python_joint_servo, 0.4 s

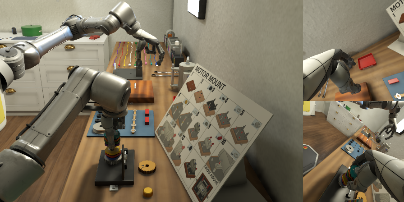R joints 69 46 -41 108 106 -81 -26, 572 -46 93, -1 2 -100, -19 98 3, 41, tips 14 21 134, 26 78 135, 7 79 135, -11 47 60. L joints 76 90 -55 118 73 -83 67, 623 418 205, 2 0 -100, -94 -33 -2, 63, tips 12 -11 134, 26 -90 135, 7 -91 135, -11 -43 71. Torso joints 540. Base. Camera 774 -746 536, -11 91 -40, 99 13 2
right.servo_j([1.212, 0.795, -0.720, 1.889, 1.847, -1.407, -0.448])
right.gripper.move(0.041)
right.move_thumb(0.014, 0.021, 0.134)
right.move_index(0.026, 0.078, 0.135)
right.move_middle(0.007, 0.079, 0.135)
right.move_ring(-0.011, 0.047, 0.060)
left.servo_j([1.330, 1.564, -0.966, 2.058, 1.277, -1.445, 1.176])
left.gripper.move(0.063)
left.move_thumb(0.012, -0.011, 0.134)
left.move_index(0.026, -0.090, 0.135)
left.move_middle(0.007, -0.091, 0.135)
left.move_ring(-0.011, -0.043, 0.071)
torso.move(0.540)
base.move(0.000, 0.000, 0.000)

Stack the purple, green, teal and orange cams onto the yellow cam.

right.servo_j([1.184, 0.792, -0.731, 1.898, 1.823, -1.391, -0.460])
right.gripper.move(0.026)
right.move_thumb(0.015, 0.033, 0.132)
right.move_index(0.025, 0.072, 0.134)
right.move_middle(0.007, 0.074, 0.134)
left.move_ring(-0.011, -0.044, 0.071)
